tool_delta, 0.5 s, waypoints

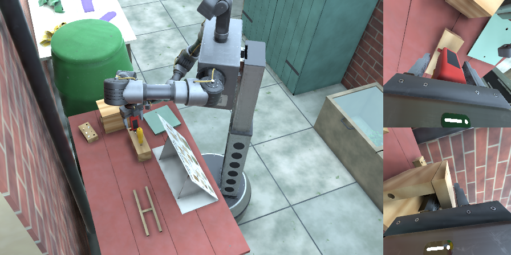R -336 1446 1402, -91 1 -41, -1 -100 0, 34. L -244 1413 1264, 4 100 -2, 78 -2 63, 80. Base. Camera 1576, 3 75 66, 100 -4 0

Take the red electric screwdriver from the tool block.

R501500499 L500500498500500546500 B500500500
